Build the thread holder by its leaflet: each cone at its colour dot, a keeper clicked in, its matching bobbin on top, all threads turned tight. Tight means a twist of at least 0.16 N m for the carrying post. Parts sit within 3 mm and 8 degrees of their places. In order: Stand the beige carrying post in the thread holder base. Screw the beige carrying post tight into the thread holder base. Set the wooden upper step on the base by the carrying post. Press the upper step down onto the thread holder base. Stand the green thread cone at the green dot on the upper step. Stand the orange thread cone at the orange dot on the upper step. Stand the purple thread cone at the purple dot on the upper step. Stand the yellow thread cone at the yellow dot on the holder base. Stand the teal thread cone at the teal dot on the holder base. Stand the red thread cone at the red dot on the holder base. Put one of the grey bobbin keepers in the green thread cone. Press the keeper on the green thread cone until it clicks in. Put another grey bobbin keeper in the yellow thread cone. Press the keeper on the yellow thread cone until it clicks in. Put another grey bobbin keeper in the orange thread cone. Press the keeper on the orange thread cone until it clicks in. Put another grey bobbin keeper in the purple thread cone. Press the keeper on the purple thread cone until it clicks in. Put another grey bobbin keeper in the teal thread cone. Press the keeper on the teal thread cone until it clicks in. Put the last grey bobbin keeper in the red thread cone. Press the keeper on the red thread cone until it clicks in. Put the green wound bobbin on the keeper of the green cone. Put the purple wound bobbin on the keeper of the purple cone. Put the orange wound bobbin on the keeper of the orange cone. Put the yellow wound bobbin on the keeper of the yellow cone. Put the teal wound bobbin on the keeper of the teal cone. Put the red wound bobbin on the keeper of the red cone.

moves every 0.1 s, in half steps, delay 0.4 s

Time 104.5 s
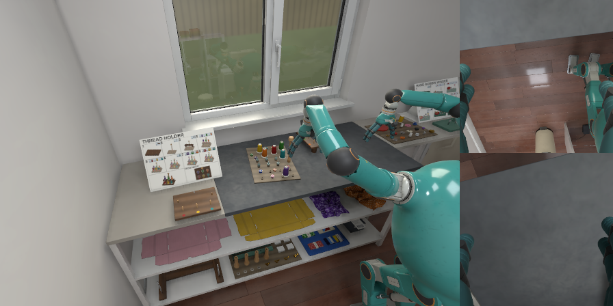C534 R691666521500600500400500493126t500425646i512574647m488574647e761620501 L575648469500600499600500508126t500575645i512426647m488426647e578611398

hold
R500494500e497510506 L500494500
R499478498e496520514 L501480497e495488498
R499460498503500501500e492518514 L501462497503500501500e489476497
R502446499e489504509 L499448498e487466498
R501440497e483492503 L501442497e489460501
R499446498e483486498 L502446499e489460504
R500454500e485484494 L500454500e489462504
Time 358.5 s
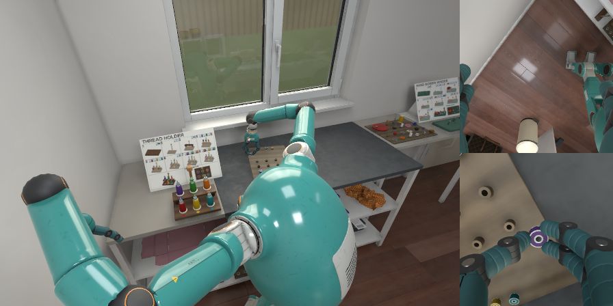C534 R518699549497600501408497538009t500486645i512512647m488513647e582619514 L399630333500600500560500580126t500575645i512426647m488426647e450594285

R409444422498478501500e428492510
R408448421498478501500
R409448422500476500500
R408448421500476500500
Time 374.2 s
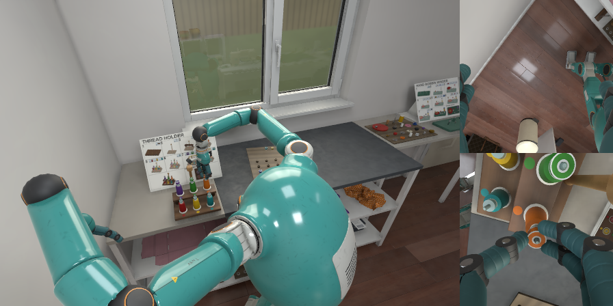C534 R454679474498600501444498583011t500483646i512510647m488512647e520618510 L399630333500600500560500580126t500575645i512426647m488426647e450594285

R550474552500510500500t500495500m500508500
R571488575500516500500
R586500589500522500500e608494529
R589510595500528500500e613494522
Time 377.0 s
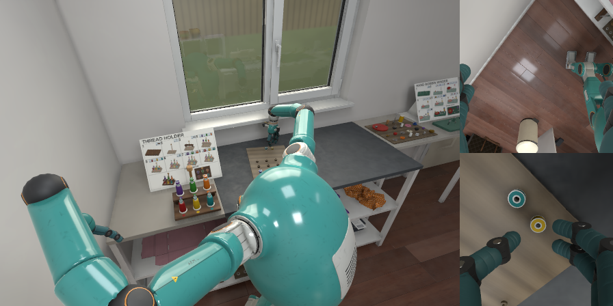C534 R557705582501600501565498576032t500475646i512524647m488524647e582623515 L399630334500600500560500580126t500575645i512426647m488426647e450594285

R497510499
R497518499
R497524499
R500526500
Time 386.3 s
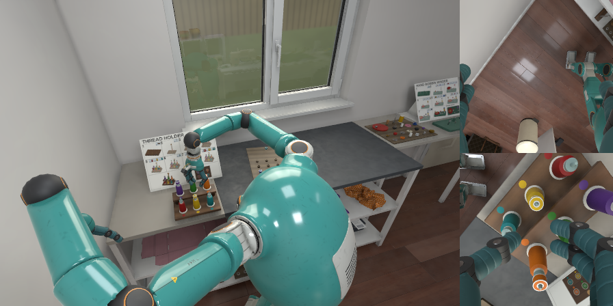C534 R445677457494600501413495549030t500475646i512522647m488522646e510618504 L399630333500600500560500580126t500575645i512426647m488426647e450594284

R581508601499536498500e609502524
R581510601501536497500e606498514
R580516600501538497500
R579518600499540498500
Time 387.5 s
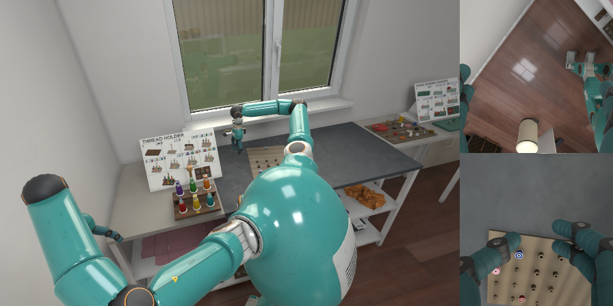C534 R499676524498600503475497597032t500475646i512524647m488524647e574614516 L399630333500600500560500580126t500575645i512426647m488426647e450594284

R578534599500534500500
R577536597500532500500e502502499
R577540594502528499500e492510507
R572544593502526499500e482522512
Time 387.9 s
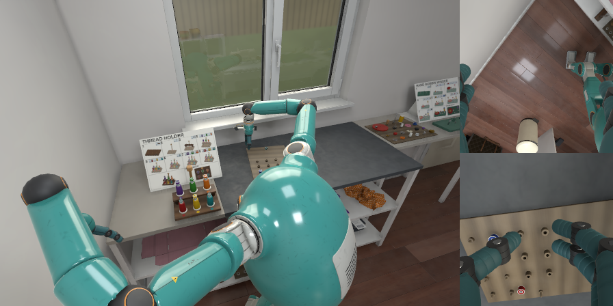C534 R516682545499600503505497600032t500475646i512524647m488524647e584615513 L399630333500600500560500580126t500575645i512426647m488426647e450594284

R571558586500524500500e475532516
R562560578500518500500
R543558552502512499500
R522548527502508499500
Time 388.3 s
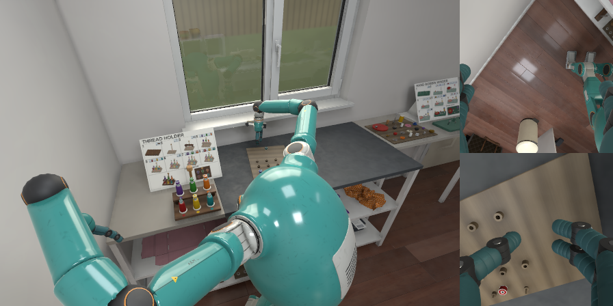C534 R532689566500600502528498596032t500475646i512524647m488524647e584616513 L399630333500600500560500580126t500575645i512426647m488426647e450594284

R508528510
hold
hold
hold
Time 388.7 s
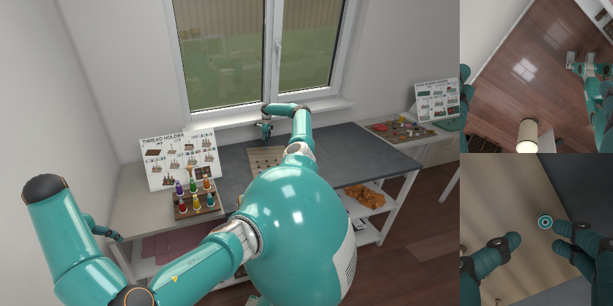C534 R546702582501600501542499591032t500475646i512524647m488524647e578624517 L399630334500600500560500580126t500575645i512426647m488426647e450594284

R499510503
R498520505
R499526503
R498524501
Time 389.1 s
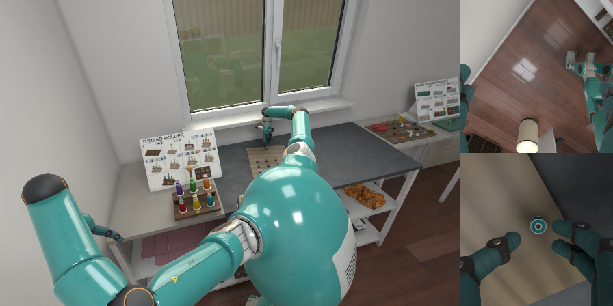C534 R547705583501600502543498590032t500475646i512524647m488524647e577626517 L399630333500600500560500580126t500575645i512426647m488426647e450594284

R500524500502500499500
R500522500
hold
R500504500
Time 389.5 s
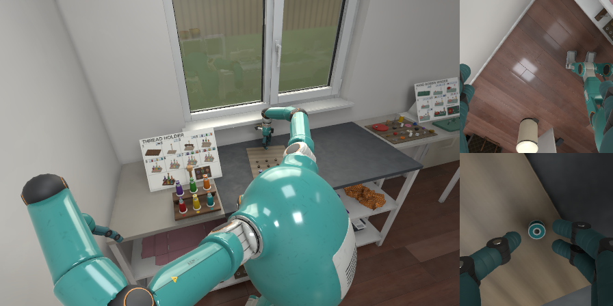C534 R546709584501600502543498590032t500475646i512524647m488524647e575628518 L399630333500600500560500580126t500575645i512426647m488426647e450594284

hold
hold
Rt500505500i500494499m500495500
hold
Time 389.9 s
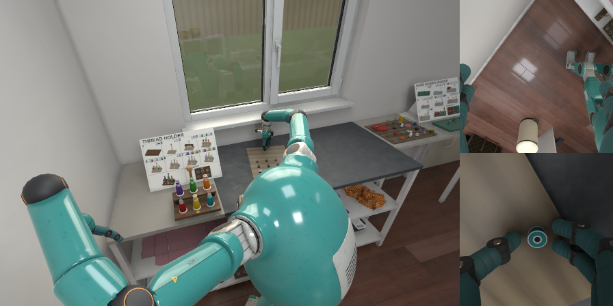C534 R546713584501600502543497590031t500475645i512524647m488524647e575630518 L399630333500600500560500580126t500575645i512426647m488426647e450594284

Rt500505500i500494500m500495500
Rt500505500i500495500m500495500
Rt500505500i500495500m500495500
Rt500505500i500495500m500495500
Rt500506500i500495500m500495500
Rt500506500i500495500m500495500
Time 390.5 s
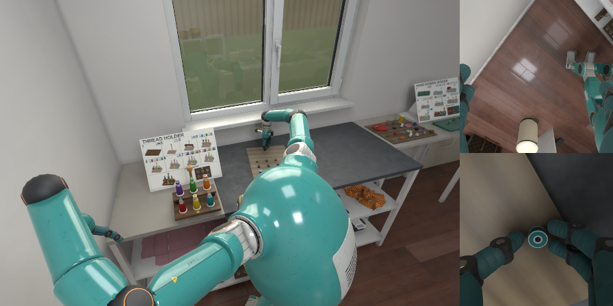C534 R546713584501600502543497590024t500479646i512519646m488520647e575630518 L399630333500600500560500580126t500575645i512426647m488426647e450594284

Rt500501500i500494500m500499500
Rt500504498i500498499m500498499
Rt500507497i500497498m500495498
Rt500511495i500496497m500493497
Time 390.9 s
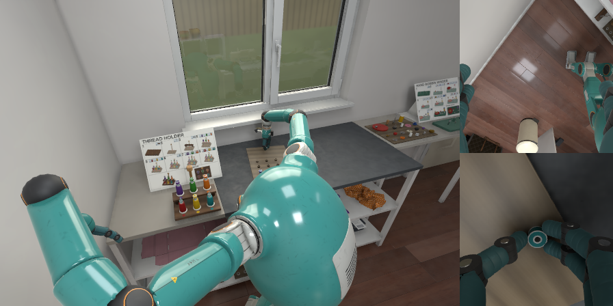C534 R546713583501600502543498590014t500483646i512513647m488514647e575630518 L399630333500600500560500580126t500575645i512426647m488426647e450594284

R499492498i500494497m500493497
R498472497500498500500t500509497
R485452481500494500500m500492497
R467440452500486500500
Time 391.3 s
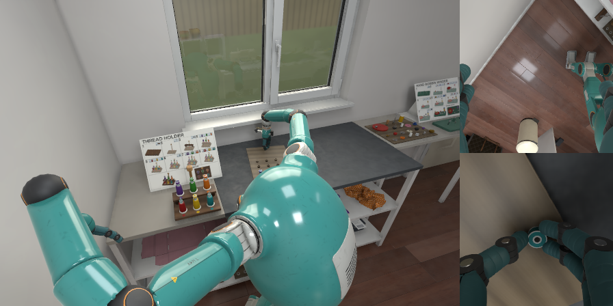C534 R546713584501600502543497590011t500484646i512511647m488513647e575630518 L399630333500600500560500580126t500575645i512426647m488426647e450594284

R450438427500480500500
R440442412500474500500
R433448404500468500500
R431452401498464501500
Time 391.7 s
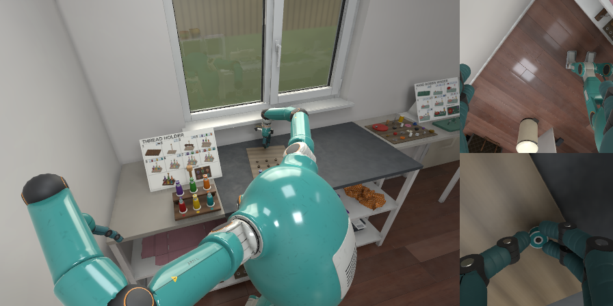C534 R545707582501600502541497591009t500486645i512511646m488513647e577627517 L399630334500600500560500580126t500575645i512426647m488426647e450594284

R430454399498460501500
R430456399497458499500
R429458397497454499500
R429462397500452500500e480488504
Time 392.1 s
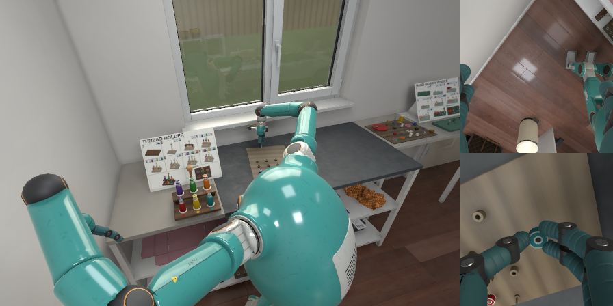C534 R533695564501600504523496597009t500485645i512511646m488513647e585618513 L399630333500600500560500580126t500575645i512426647m488426647e450594284

R429462397500452500500
R429462397498450501500
R429464397497450499500
R429464397498450501500
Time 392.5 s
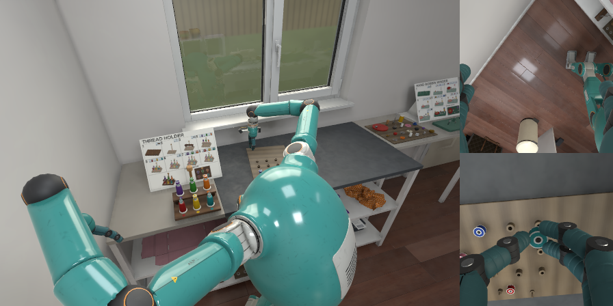C534 R518685542500600503492497600009t500485645i512511646m488513647e586615512 L399630333500600500560500580126t500575645i512426647m488426647e450594284

R429468397498448501500e427496513
R429470397500450500500
R428472396500452500500
R427476394498452501500
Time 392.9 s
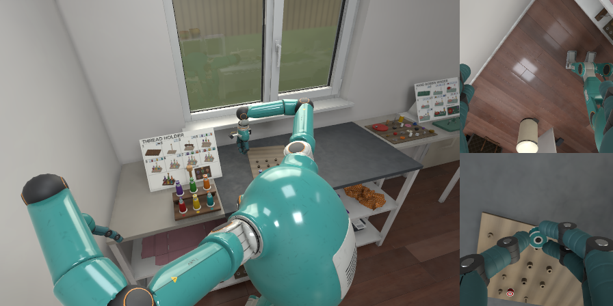C534 R503677520498600503456496590009t500485645i512511646m488513647e578614515 L399630333500600499560500580126t500575645i512426647m488426647e450594284

R427482394498454501500e392496496
R427488394500458500500i500496499e388494487
R427498394500462500500e382498476
R428512396498464501500e388506471
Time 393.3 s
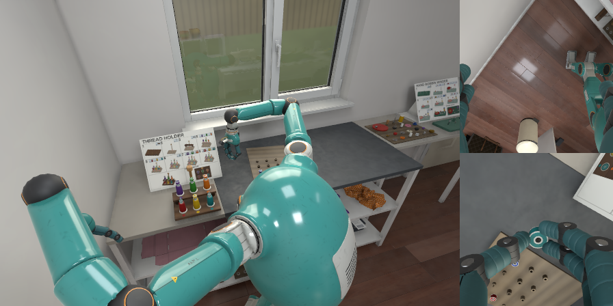C534 R487670498497600503426496567009t500485645i512511646m488513647e560613517 L399630333500600500560500580126t500575645i512426647m488426647e450594284

R434536406498468501500
R445560421501474502500
R462570443499480503500t500507497
R482564471498486501500t500508497i500495498
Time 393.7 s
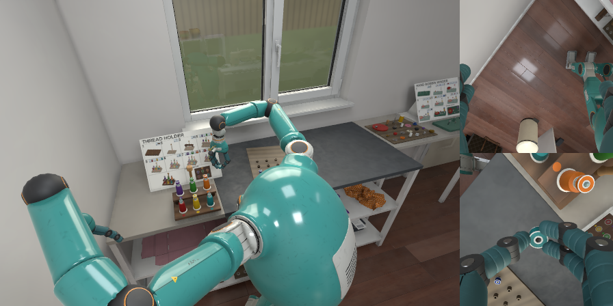C534 R471668474497600502409496540009t500486645i512511646m488513647e535612514 L399630333500600499560500580126t500575645i512426647m488426647e450594284

R493542492
R500520500t500505498i500497499m500494498
R500504500
hold
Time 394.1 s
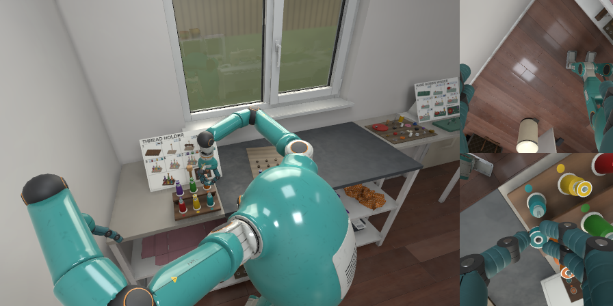C534 R460679457496600501402496521009t500486645i512511646m488513647e516619508 L399630333500600499560500580126t500575645i512426647m488426647e450594284

hold
R501502502501498502500
R500504504503498501500
R498508505
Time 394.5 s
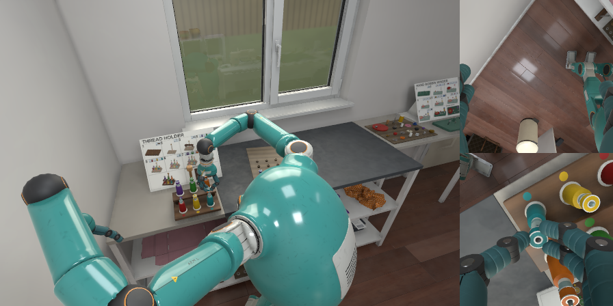C534 R459685456496600500402496518010t500485645i512511646m488513647e515622507 L399630333500600500560500580126t500575645i512426647m488426647e450594284

R499510503
R500512500
R500510500
R500510500
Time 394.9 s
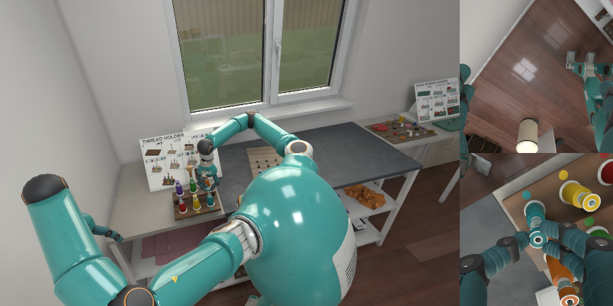C534 R459685457496600502402495517010t500485645i512511646m488513647e515622508 L399630333500600500560500580126t500575645i512426647m488426647e450594284

R500512500
R500512500
R500512500
R500512500
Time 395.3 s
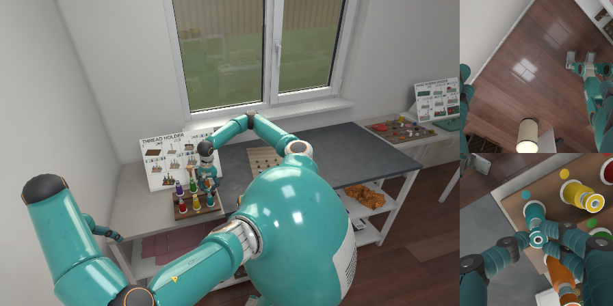C534 R459687457496600501402495517010t500485645i512511646m488513647e514623508 L399630333500600500560500580126t500575645i512426647m488426647e450594284

R500510500
R500508500
R500508500
R500508500
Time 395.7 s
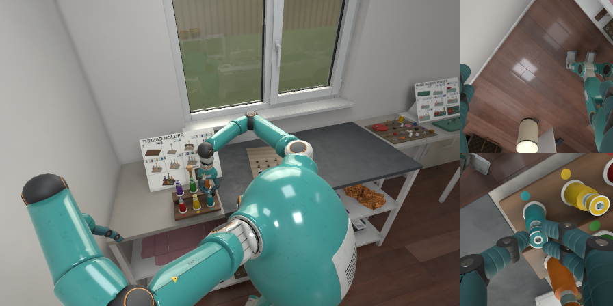C534 R459690457496600502402495517010t500485645i512511646m488513647e514625508 L399630333500600500560500580126t500575645i512426647m488426647e450594284

R500506500
R500508500
R500500500t500507498i500496499m500492497
hold
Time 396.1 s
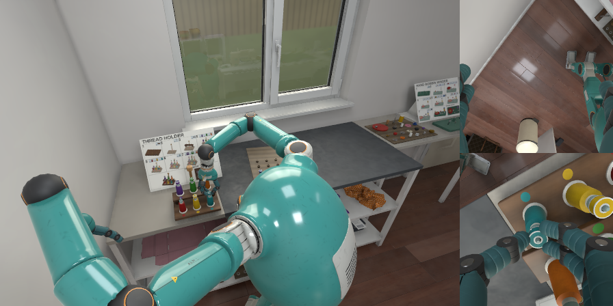C534 R459692457496600502402495517010t500485645i512511646m488513647e514626508 L399630333500600500560500580126t500575645i512426647m488426647e450594284

Rt500508497i500495498
hold
hold
hold
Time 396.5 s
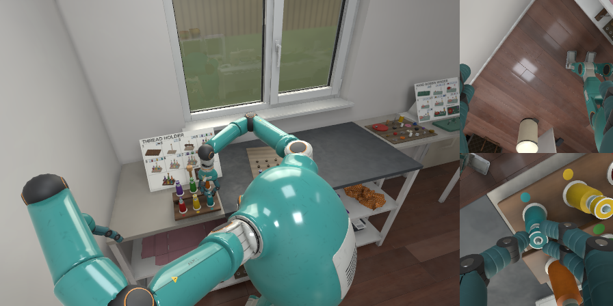C534 R459692457496600502402495517010t500485646i512511646m488513646e514626508 L399630333500600500560500580126t500575645i512426647m488426647e450594284

Rt500507497m500493497
R500502500t500503499i500498499m500497499
R500500500t500499500i500501500m500501500
R500494500t500498500i500502500m500502500
R501476502502502499500t500497500i500503500m500503500
R505456504502506499500t500496500i500504500m500504500
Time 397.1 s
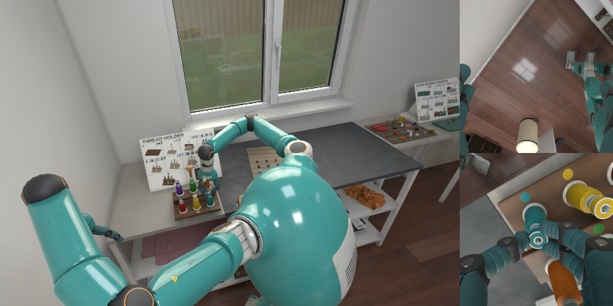C534 R459692457496600502402495517009t500485645i512511646m488513646e514626508 L399630333500600500560500580126t500575645i512426647m488426647e450594284

R524438514500514500500t500491500i500511500m500509500
R548430528500522500500t500493500
R577442549500532500500
R598466562500542500500
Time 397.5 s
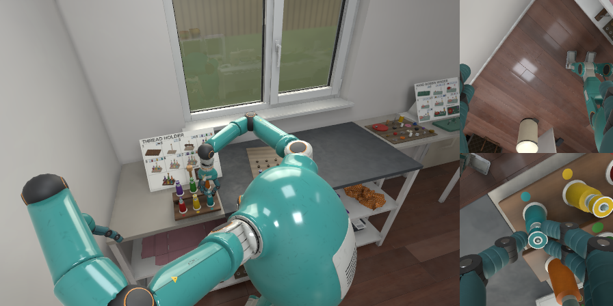C534 R459690457496600502402496518014t500483646i512513646m488515647e514625508 L399630333500600500560500580126t500575645i512426647m488426647e450594284

R609488568499550498500e629480534
R611502569499556498500e639484524
R611510569499560498500e645486511
R610516567499564498500e648486495
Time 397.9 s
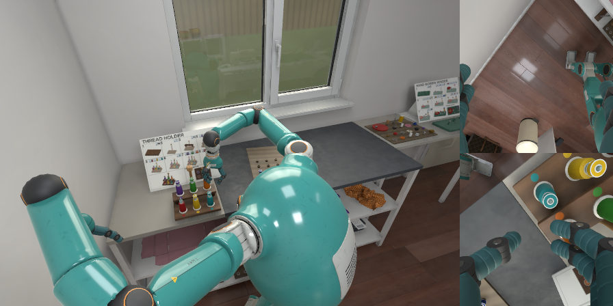C534 R468677463496600503406495533031t500475646i512523646m488523647e525618512 L399630333500600500560500580126t500575645i512426647m488426647e450594284

R610522567499566498500
R609524568499568498500
R609528568499570498500
R607528569500570500500
